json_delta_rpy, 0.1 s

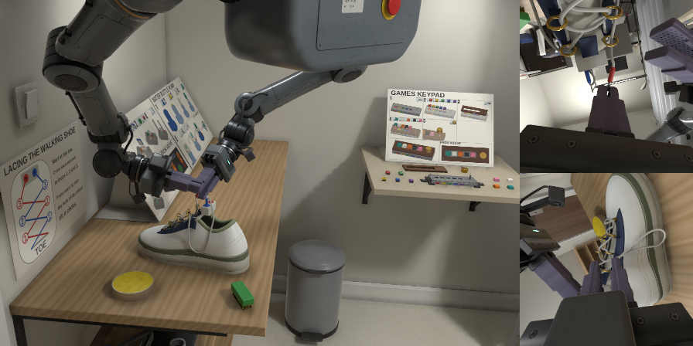R 392 -37 150, -22 82 -53, 8 -53 -84, 16. L 337 13 196, -71 -66 -24, 54 -73 41, 2. Base. Camera -542 642 648, 68 -64 -36, -68 -73 3

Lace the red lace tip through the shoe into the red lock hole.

{"right": {"position": {"x": 0.7, "y": -1.4, "z": 2.4}, "rotation": {"roll": 2.3, "pitch": -4.2, "yaw": 2.4}}, "left": {"position": {"x": 1.0, "y": 0.7, "z": 0.6}, "rotation": {"roll": -0.9, "pitch": -3.1, "yaw": -2.3}, "grip": 0.01}}
